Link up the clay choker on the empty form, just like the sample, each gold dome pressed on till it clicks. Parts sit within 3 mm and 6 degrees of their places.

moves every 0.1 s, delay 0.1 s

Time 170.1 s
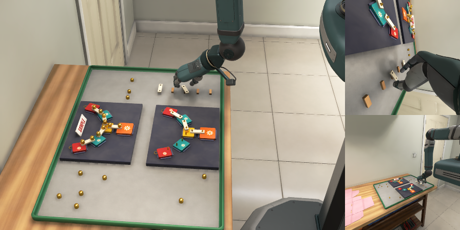C541 R506722549491587548402500482023t515521625i515573626m507543574e537588532

R500497503477525499500
R501498503479526501500
R502498504480527503500
R502498504481527505500
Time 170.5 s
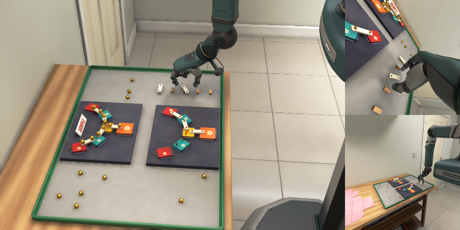C541 R506722549503598519402500518029t515516625i515577626m507543574e539582534

R503499504482528507500
R504500503483528508500
R505500502483528510500
R505500502484527512500
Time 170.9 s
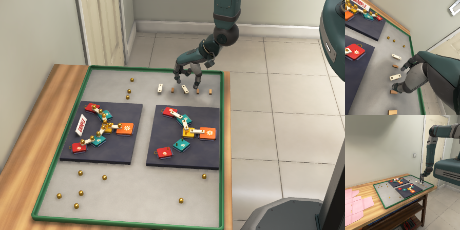C541 R507721549493599491419500558029t515516625i515577626m507543574e541581538

R506501502485527514500
R506501502486526516500
R507502501487525518500
R508502500487523521500
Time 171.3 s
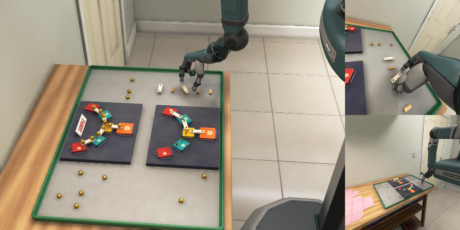C541 R509721549470593479442500581029t515516625i515577626m507543574e541585540

R508503500488521523500
R508503500490518523500
R505502500494511516500
R502501500497505507500
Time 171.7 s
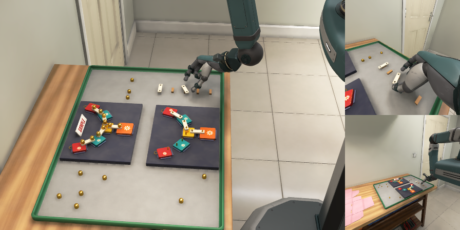C541 R511722549438575478467500594029t515516625i515577626m507543574e540596543

R500500500
R500500500500500500500
hold
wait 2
R493505501501498498500
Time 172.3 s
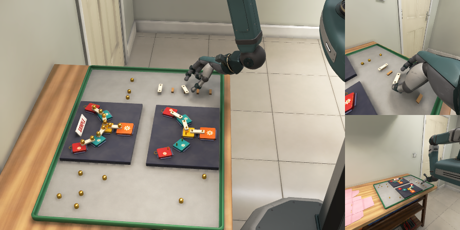C541 R510722549435573478469500595029t515516625i515577626m507543574e540599543

R487510502501497497500
R488513502
R495513501501499498500
R500509500
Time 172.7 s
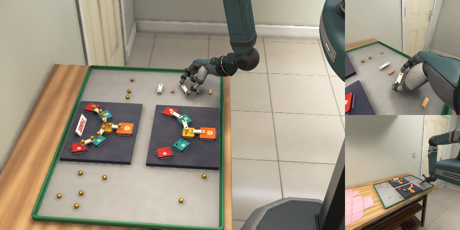C541 R507726549438575477466500594029t515516625i515577626m507543574e539601542

hold
R500501500500500500500
hold
Rt500507500i500493500
R500500501t500506500
Rt500506500i500493500
